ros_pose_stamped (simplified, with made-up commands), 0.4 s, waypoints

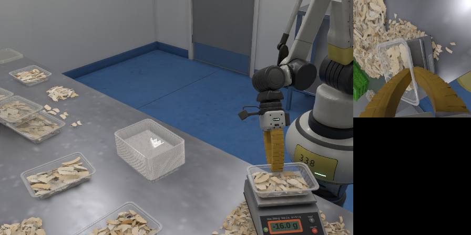R 413 -1 113, 37 41 -84, -57 -62 -55, 0. Camera 1180 393 762, -61 -62 -49, -70 71 -4
pose: {position: {x: 0.4125, y: -0.0012, z: 0.1127}, orientation: {x: -0.893, y: 0.347, z: -0.100, w: 0.267}}
gripper: {position: 0.0000}

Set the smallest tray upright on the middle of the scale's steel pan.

pose: {position: {x: 0.4120, y: -0.0009, z: 0.1035}, orientation: {x: -0.894, y: 0.347, z: -0.100, w: 0.267}}
gripper: {position: 0.0003}
